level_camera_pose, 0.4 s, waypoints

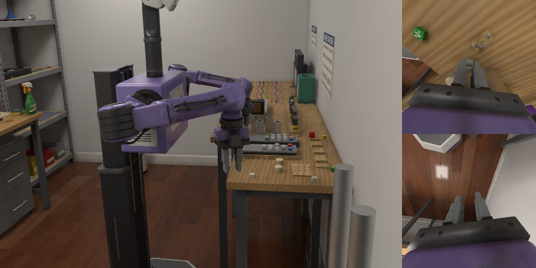R 79 447 1141, 0 100 0, 98 0 19, 28. L 196 563 1975, 0 100 0, 84 0 54, 15. Base. Camera 589, -1 29 96, 100 3 0
R520612535500600500598500519028 L549641744500600500584500554015 B500500500

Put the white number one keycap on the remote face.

L549637744500600500584500554000
